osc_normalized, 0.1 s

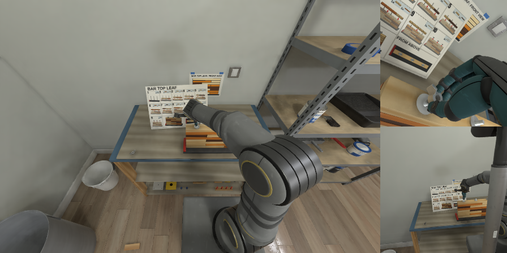R 494 121 235, 5 0 -100, 94 -34 5, 10, tips 13 27 105, 18 51 105, 3 48 106. Base. Head 0 47. Camera 19 159 713, 68 0 -73, 0 -100 0

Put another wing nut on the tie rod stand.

[0.001, -0.001, -0.011, 0.000, 0.000, 0.000, 1.00, 0.000, 0.000, 0.000, 0.000, 0.000, 0.000, 0.000, 0.000, 0.000, 0.000, 0.000, 0.000, 0.000, 0.000]
